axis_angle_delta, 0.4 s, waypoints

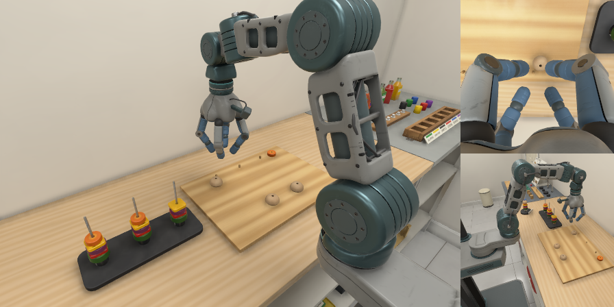R 623 -31 153, 0 0 -100, 72 69 0, 39, tips 0 -29 157, 28 0 158, 0 29 157, -29 0 157. Base. Camera 115 343 516, 67 -53 -52, -62 -78 -1

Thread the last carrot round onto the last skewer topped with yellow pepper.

position: 2.2 -14.1 -5.1; rotation: -0.72 -0.63 -0.30 0.3; thumb: 0.0 0.0 0.0; index: -0.1 0.0 0.0; middle: 0.0 0.0 0.0; ring: -0.1 0.0 0.0
base: 0.0 0.0 0.0
